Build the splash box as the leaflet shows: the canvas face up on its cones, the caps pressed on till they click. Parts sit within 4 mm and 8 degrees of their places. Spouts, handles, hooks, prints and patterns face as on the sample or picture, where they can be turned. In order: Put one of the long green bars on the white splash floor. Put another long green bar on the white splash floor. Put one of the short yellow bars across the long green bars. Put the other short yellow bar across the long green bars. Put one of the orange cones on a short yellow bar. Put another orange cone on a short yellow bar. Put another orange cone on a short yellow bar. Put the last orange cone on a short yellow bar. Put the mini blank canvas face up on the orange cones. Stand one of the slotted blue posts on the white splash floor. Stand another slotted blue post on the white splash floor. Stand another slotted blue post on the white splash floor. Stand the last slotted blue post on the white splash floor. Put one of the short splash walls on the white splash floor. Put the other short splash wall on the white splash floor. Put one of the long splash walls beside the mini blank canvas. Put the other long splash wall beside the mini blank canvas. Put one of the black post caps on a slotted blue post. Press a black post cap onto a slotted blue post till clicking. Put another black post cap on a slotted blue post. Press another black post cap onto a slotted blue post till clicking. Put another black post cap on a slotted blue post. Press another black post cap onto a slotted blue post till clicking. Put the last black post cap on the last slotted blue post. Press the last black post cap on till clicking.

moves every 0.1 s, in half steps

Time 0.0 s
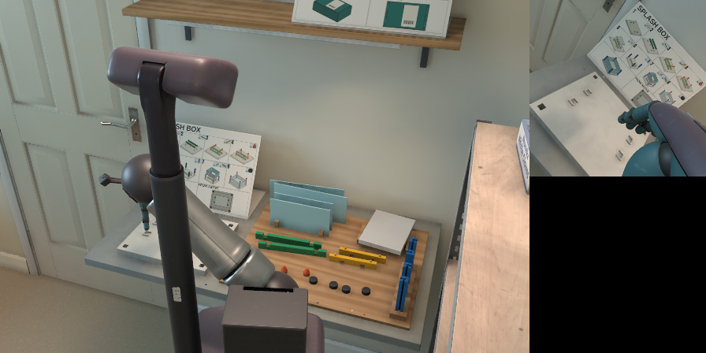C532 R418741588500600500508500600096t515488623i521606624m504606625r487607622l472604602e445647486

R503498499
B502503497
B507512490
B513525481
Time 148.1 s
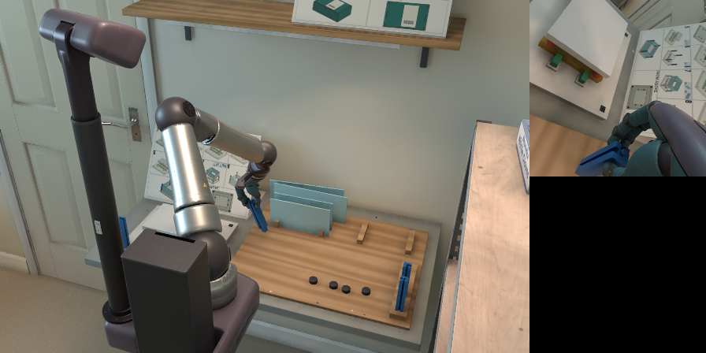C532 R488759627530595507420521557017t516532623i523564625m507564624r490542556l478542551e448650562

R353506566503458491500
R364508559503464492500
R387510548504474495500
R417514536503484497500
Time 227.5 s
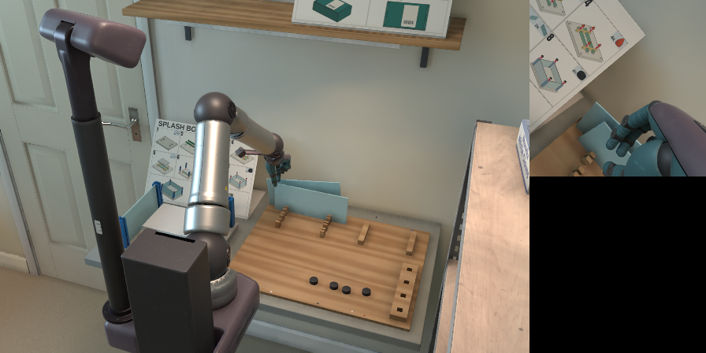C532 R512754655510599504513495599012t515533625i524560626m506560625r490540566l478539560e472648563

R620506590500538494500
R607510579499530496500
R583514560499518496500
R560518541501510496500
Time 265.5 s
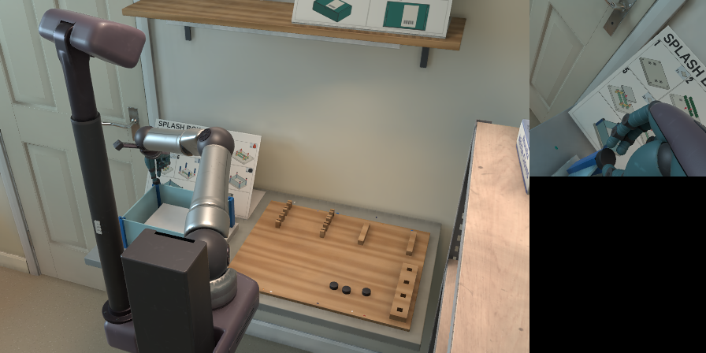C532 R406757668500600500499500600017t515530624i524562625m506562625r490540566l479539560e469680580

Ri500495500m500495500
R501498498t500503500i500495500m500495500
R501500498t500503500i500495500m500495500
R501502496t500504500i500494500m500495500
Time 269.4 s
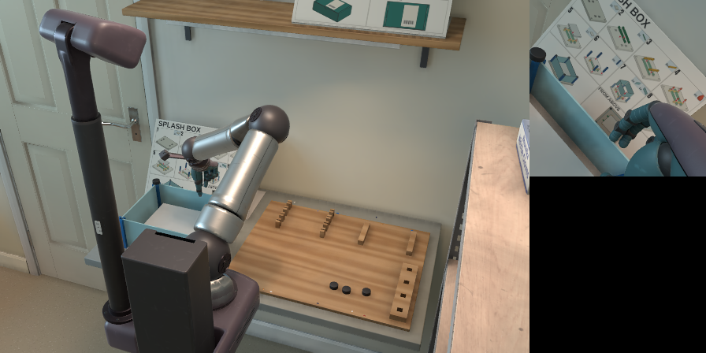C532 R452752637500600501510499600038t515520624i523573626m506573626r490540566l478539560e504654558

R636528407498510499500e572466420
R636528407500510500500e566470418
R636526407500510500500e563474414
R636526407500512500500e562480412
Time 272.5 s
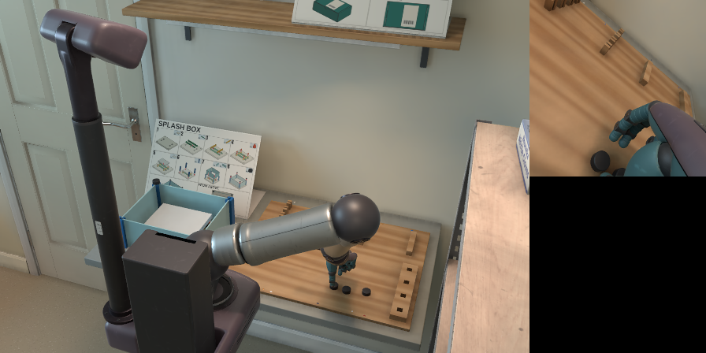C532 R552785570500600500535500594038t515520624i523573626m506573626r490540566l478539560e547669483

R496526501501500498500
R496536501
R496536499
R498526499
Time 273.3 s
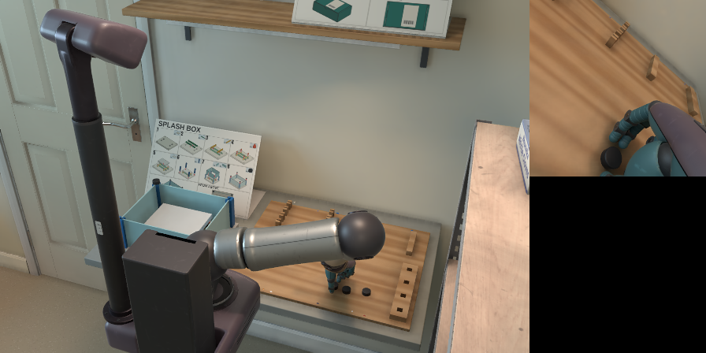C532 R552792570500600500535499594031t515524625i523570626m506570626r490540566l478539560e550678481

Rt500513500i500488500m500487500
Rt500504499i500498499m500498499
Rt501508498i500498499m500499498r500500498l500500498
Rt501513496i499496498m500497497r500500497l501500497
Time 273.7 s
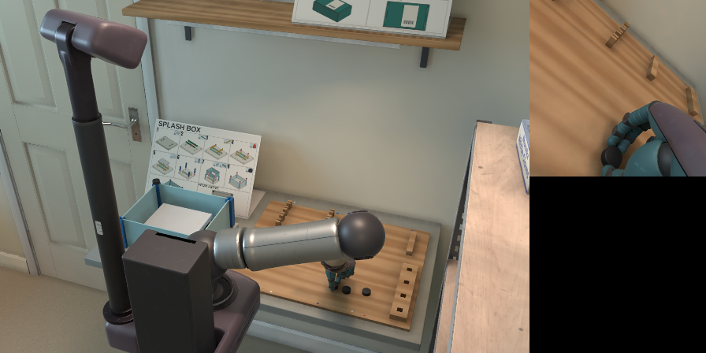C532 R552792570500600500535499594020t515530624i524565625m506565625r490540565l478540559e550678481

Ri499494498m500495497
Rt501512497i499492498m500493498r500500497l501501497
Rr500500497
Rl500500498
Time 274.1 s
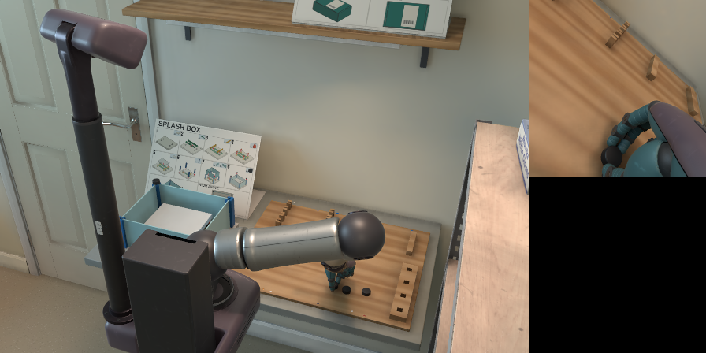C532 R552792570500600500535499594019t515530624i524564625m506564625r490540561l479540555e550678481

Rt501512496r500500497l500500498
hold
Rr500501497l500501498
R496492501
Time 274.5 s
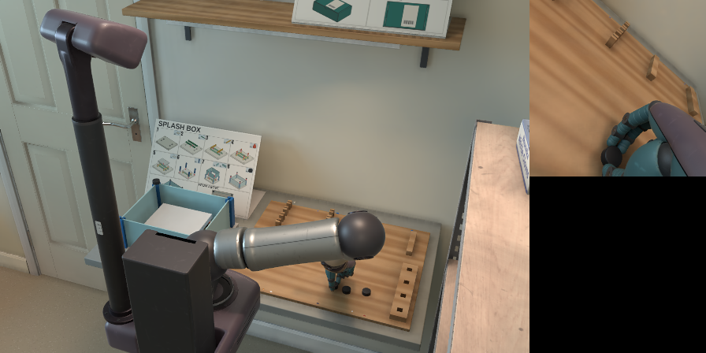C532 R552792570500600500535499594019t515530624i524564625m506564625r490540558l479541553e550678481

R493480502r500501498l500501498
R482468515
R463462531500498500500
R440458553500496500500r499501499e495468556
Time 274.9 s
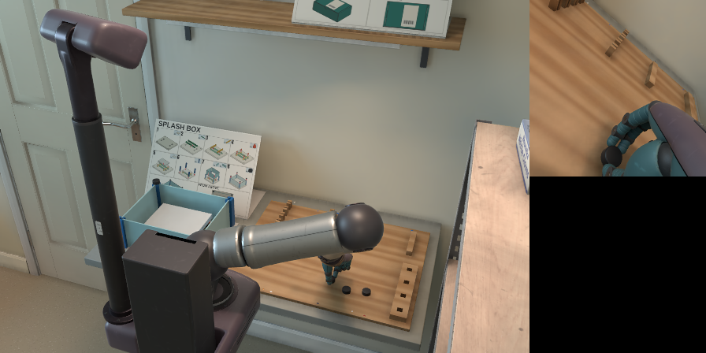C532 R549787573500600501534499594019t515530624i524564625m506564625r490541557l478541552e549674482

R417456572500492500500
R403452586500490500500
R391452595500486500500
R388452598500484500500r500502499e482468608
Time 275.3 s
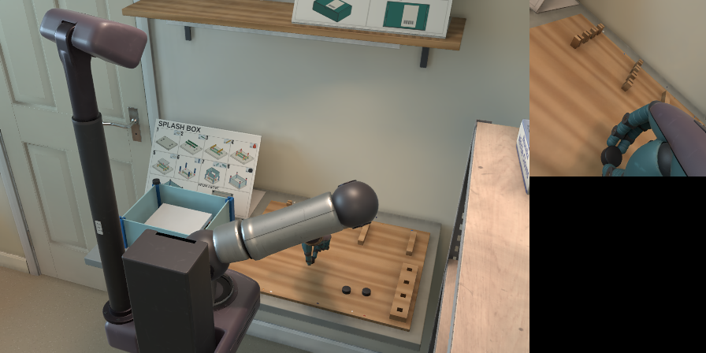C532 R533780588500600500528500596019t515530624i524564625m506564625r490542556l478542551e548669496

R385454599500484500500e474468612
R385452601501484498500e467470614
R385454601503482499500e462472612
R385454601502482501500e454472609
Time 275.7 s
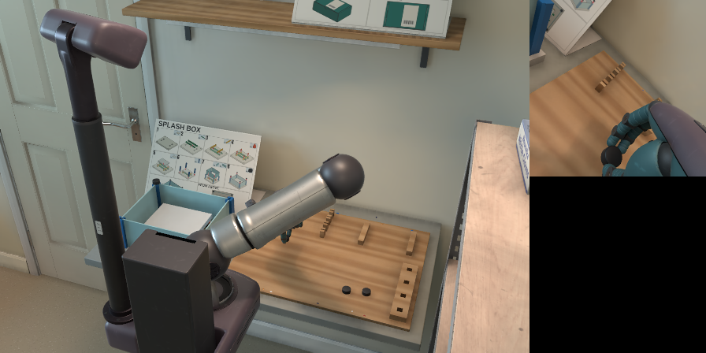C532 R514772605501600501519499598019t515530624i524564625m506564625r490543556l478542551e544664515

R385454599502482501500e449476605
R385454599500484500500
R385454599502484501500
R385454601502484501500
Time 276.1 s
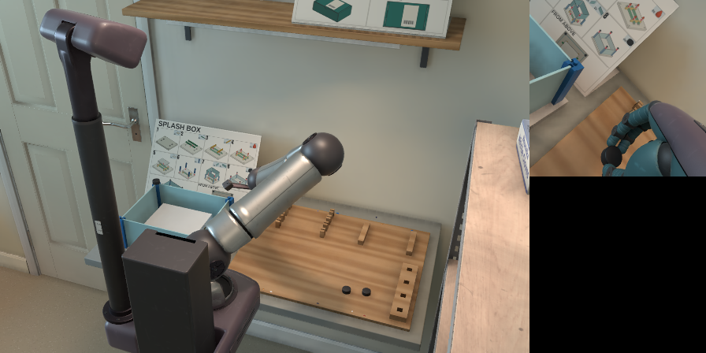C532 R495765622500600501509499600019t515530624i524564625m506564625r490543556l478542551e534660532

R385456599502484501500
R391460595503486499500e440508584
R401466585502490501500e447516575
R419478571500492500500e458520563
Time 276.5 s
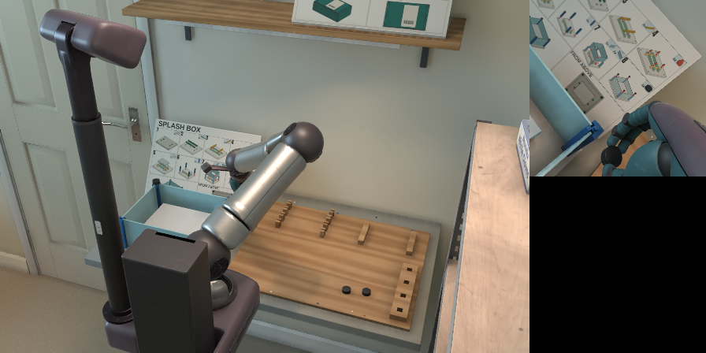C532 R477759638500600501502499600019t515530624i524564625m506564625r490543556l478542551e524660547

R440488553e467520550
R461496533
hold
R492500504502500501500
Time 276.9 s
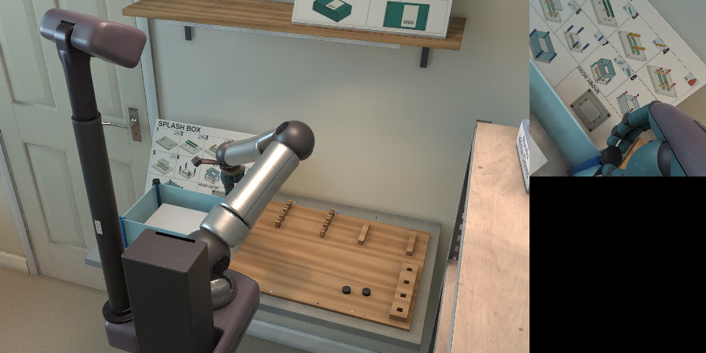C532 R471758644500600501500499600019t515530624i524564625m506564625r490543556l478542551e519663553

hold
hold
R501498498
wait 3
R503498497
hold
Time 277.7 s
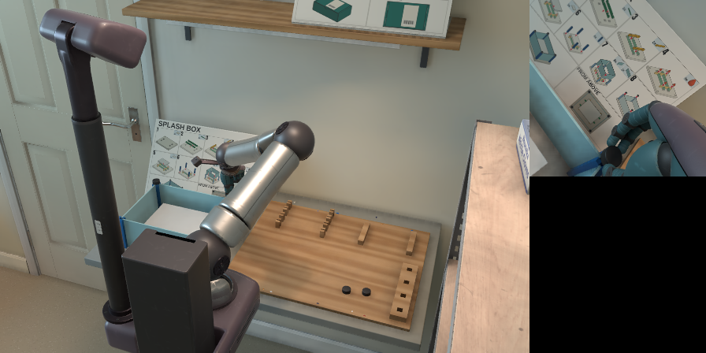C532 R471758644500600502500498600019t515530624i524564625m506564625r490543556l478542551e519663554

hold
hold
hold
R499502496
R500506494502500501500
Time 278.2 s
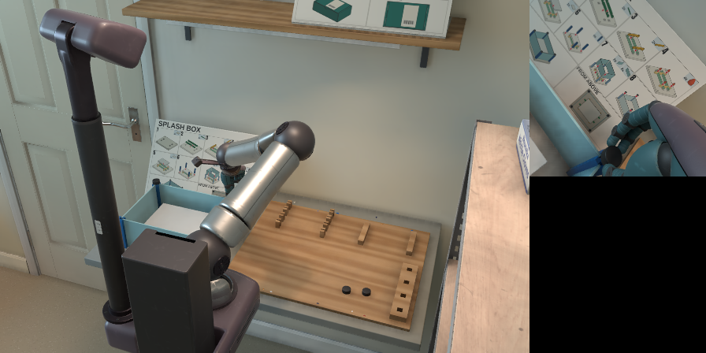C532 R471758644500600502500498600019t515530624i524564625m506564625r490543556l478542551e520663553

R500508494
R499506496
R501504498502500501500
R501504498
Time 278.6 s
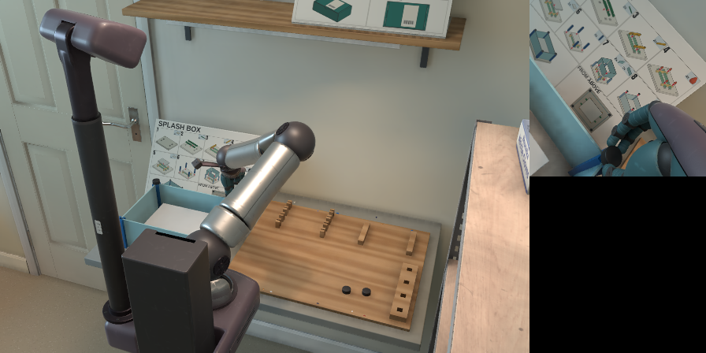C532 R471760644500600503500497600019t515530624i524564625m506564625r490543556l478542551e520663554

hold
R499502496
R500500494
R502500494
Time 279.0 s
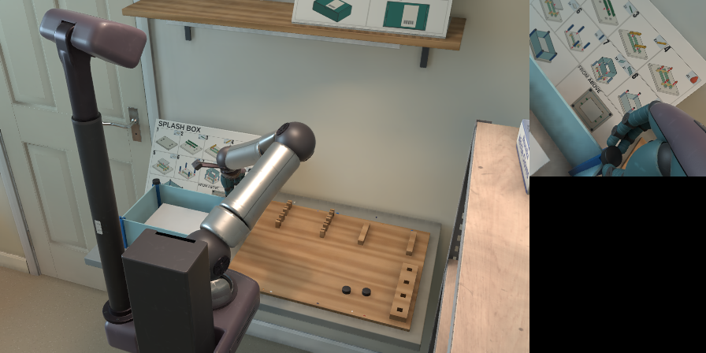C532 R471760643500600503500497600019t515530624i524564625m506564625r490543556l478542551e520663554

R503502497
R501506498
hold
hold
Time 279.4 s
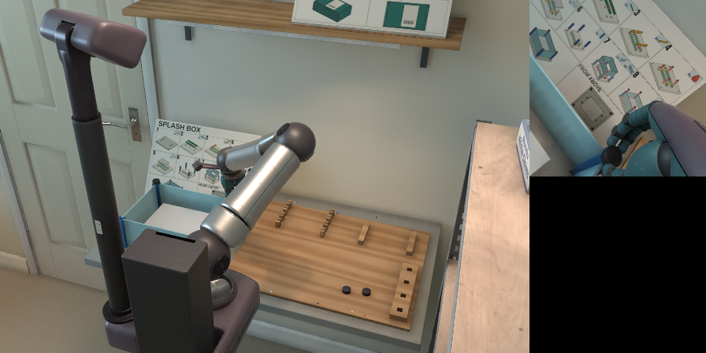C532 R471761643500600503500497600019t515530624i524564625m506564625r490543556l478542551e520664554

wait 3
Rt502512497m500495498
R499500497
hold
hold
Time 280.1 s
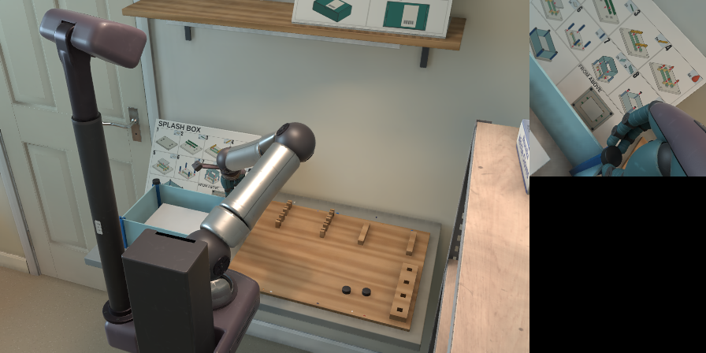C532 R471761643500600503500497600019t516530624i524564625m506564625r490543556l478542551e520664554

hold
Rt501506499i499496499m500497499
Rt500499500i500499500m500499500
Rt500498500i500502500m500502500
Rt500497500i500504500m500504500
Ri500503500
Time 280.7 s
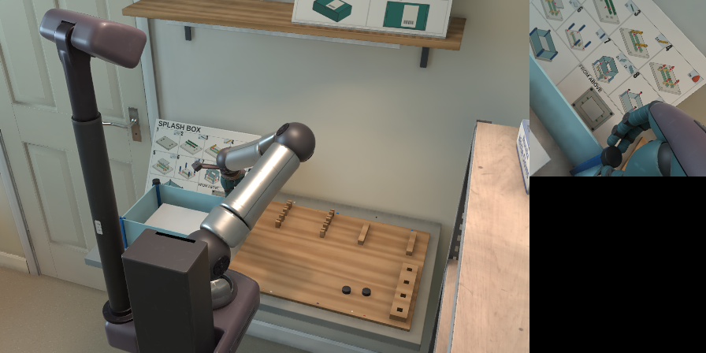C532 R471761643500600503500497600023t515528624i524566625m506566625r490543556l478542551e520664554

Rm500502500
Rr500499502l500499503
Rr500498506
Rt500499500r500498504
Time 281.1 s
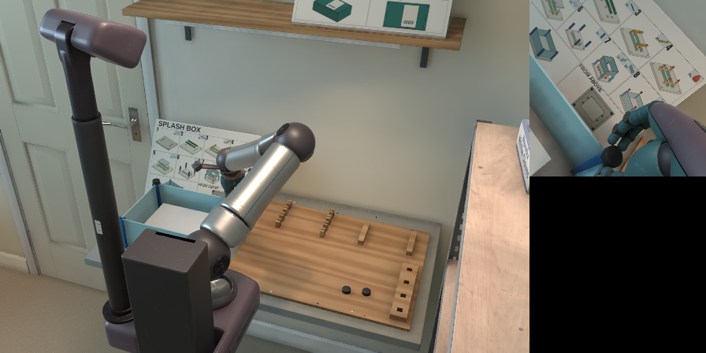C532 R471761643500600503500497600026t515526624i524568625m506568625r490542558l478541553e520664554

Rr500498506l501498503
R501492498r500499505l501498503
R501484498r500499505l501499503
R501478498498500499500t500505500i500495500m500495500l500500503
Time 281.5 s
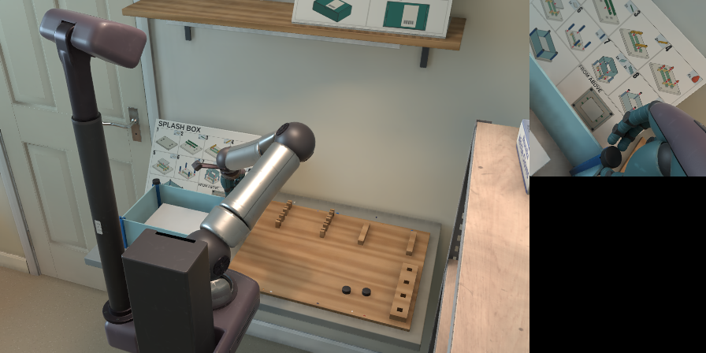C532 R471760643500600503500497600027t515526624i524568625m506568625r490540565l479539557e520663554

R501476498496500499500
R501480498494500498500i500494500m500495500l500500502
R499486497t500504500i500494500m500495500
Rt500504500i500494500m500495500
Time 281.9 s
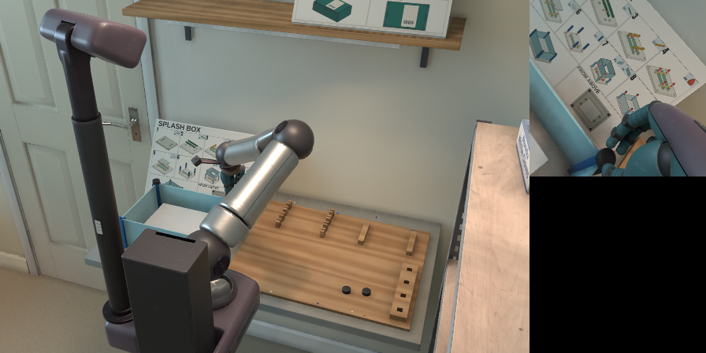C532 R471757643501600500500500600016t516531624i524561626m506562625r490540566l478539560e519661553

Rt499504500i500494500m500495500
R501498498t499504500i500494500m500495500
R501500498t500504500i500494500m500495500
R501504498t500505500i499495500m500495500
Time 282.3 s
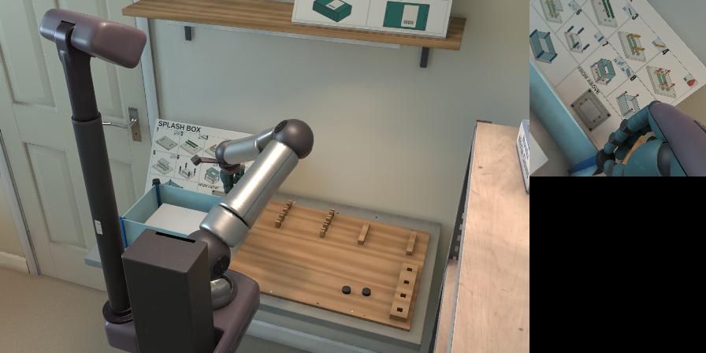C532 R470757643501600500500500600004t515536624i524554626m506556625r490540566l478539560e519661553

R501506498t500505500m500495500
R501512498t500505500
R501516498t500502500i500498499m500499500
R501522498t501511496i499494497m499494497r500500499l500500499
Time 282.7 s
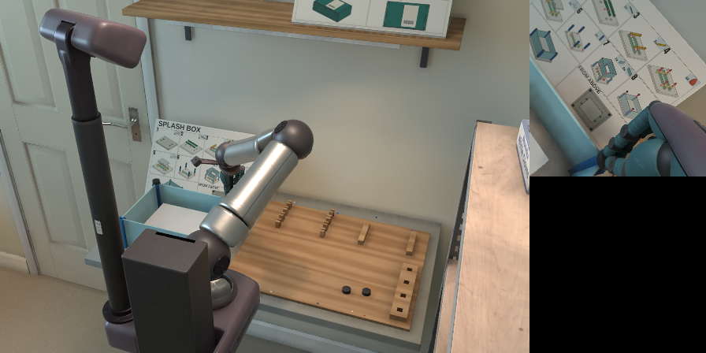C532 R470758644501600500500500600000t515540625i523551626m506551625r490540566l478539560e519662554

R503530497t503524490i497488495m499489494r500500497l501500498
R503534497t506540476i494480490m498481488l501500497
R505538498t507541475i494481490m498482488r500500497
R503540497t506538477i495484491m497484490r500500497l501501497
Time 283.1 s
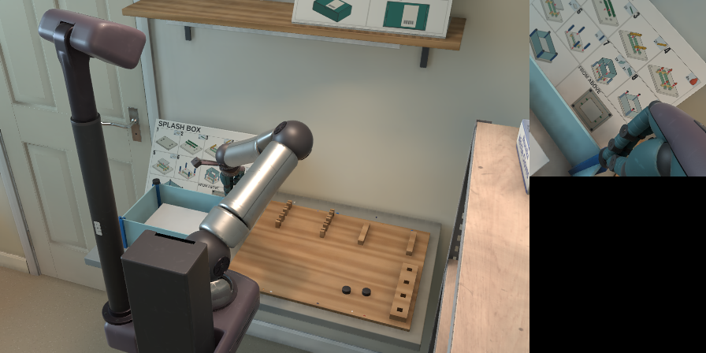C532 R470759644500600501500499600000t514542624i523547624m506547624r490540563l479539557e519663555

Rt507539475i494483490m498484489r500500497
Rt505530484i496488494m499489493r500500497l500501498
Rt505528485i496489494r500501497l500500498
R503534497t504527487i496490495m499490494l500501498
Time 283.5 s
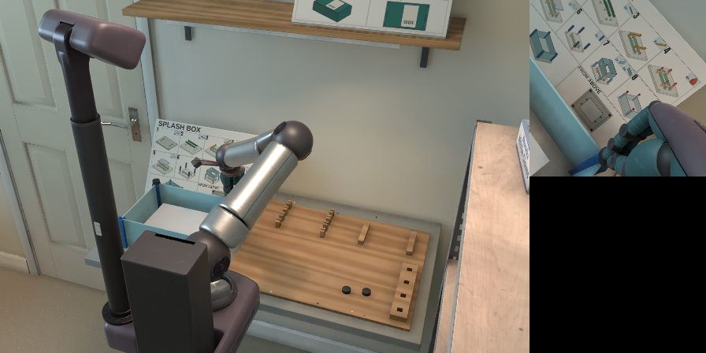C532 R470759644500600501500499600000t515543623i524546624m506547623r490540560l479540554e518663555

R503526497
R504518499t505529485i495489495m499489493r500501499l500501499e508512503
R504512499498500499500t507534480i497484491m499485490e506508500
R504508499r499501499e504506499
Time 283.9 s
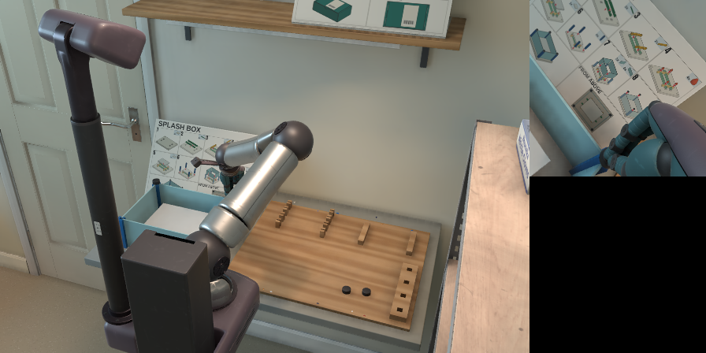C532 R470759644500600501500499600000t514544623i521548625m506547624r490541558l479541553e519663554

Rt507537476i495482490m499483489l500501499
Rr500501499
Rr500501499
Rr500501499l500500499
Rr500501499
R500506494t506534479i495485492m499484489
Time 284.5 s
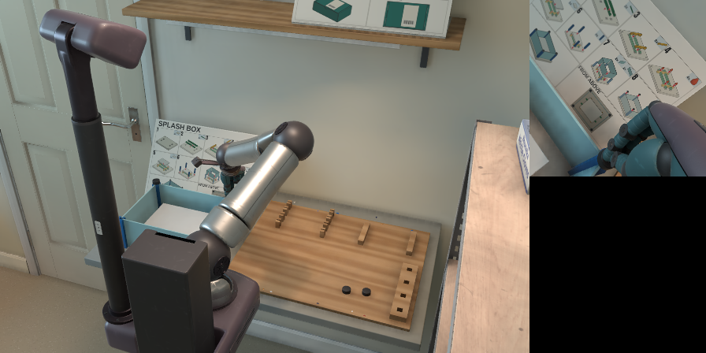C532 R471759644500600501500499600000t514547622i523546624m505547623r490543556l478542551e519663554

R500500494t504522488i497493496m500492494r500500502l500499501
R501492496t502497499i501510501m501509500r500497504l501499502
R504480495t501479502i502520501m501516501r500498508l501498507
R507470492t501477503i501517501m501518502l501499505
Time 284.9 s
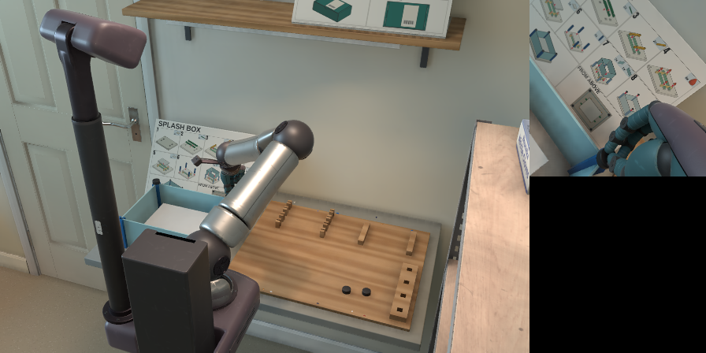C532 R471757644500600500500500600006t515538623i524559625m505558624r490540562l479540555e519662554

R521474478i500514501m502515502r500500505l500499503
R539486463500502500500t500494501i499504500m501506501l500500502
R563502442500504500500t500493500i499507500m501508500r500500502e535482449
R585514424500508500500r500500501l500500502e545482433
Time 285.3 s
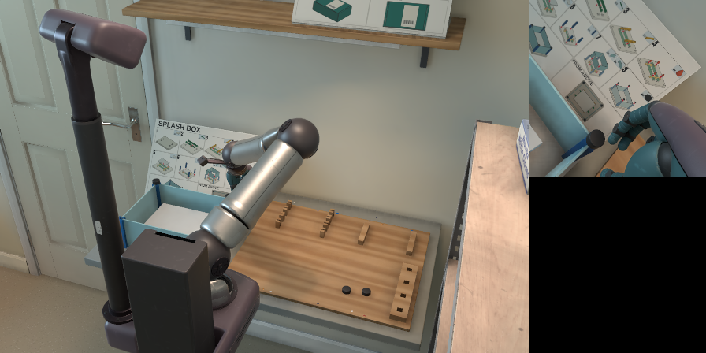C532 R476755639501600500501500600028t515525624i524568625m506569625r490540566l478540558e522658548

R600524411500510500500i500505500e551484423
R610532402500512500500e551486417
R613536399500512500500e551492412
R616538397500514500500e552498408
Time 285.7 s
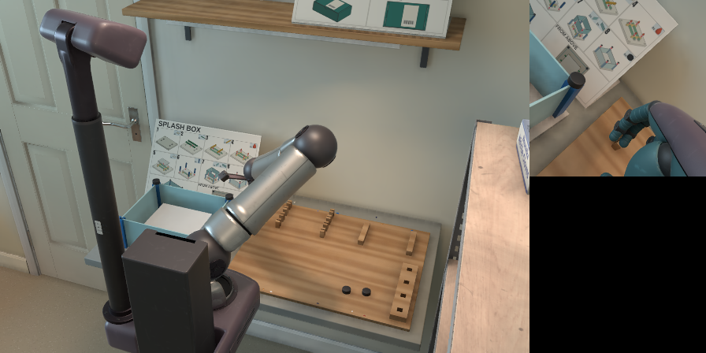C532 R496761622501600501508499600038t515520624i524573625m506574625r490540566l478540559e530655534

R616538397500516500500e551506406
R614538397497516501500e548512403
R613538399497516501500e545516399
R613538399500516500500e539518397
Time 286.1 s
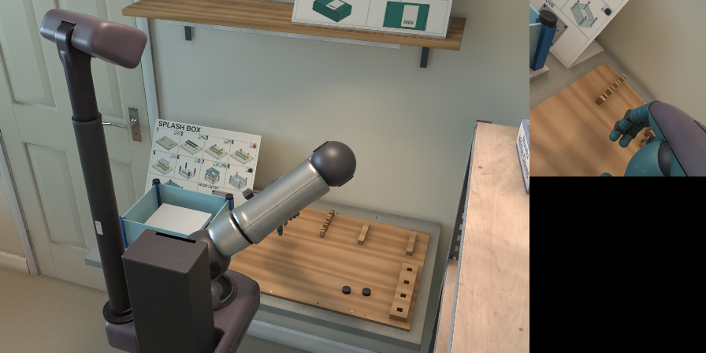C532 R516767605500600500517500599038t515520624i524573625m506574625r490540566l478540559e539657517

R613538399500516500500e533520397
R614538397500516500500e527520397
R613538399500516500500
R613540399500514500500
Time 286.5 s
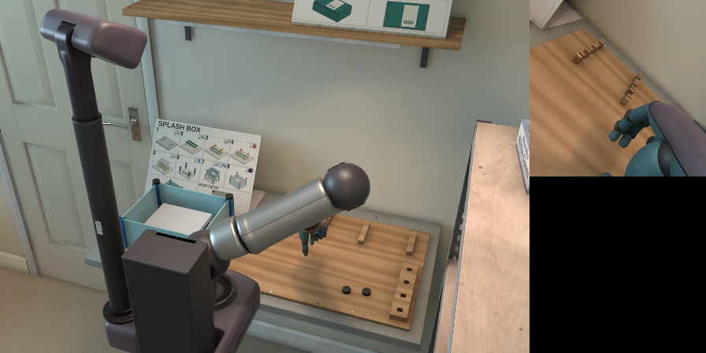C532 R533773590500600500525500597038t515520624i524573625m506574625r490540566l478540559e544661500

R611542398500514500500
R610540402498512499500
R601540409499510497500
R588538421501508498500
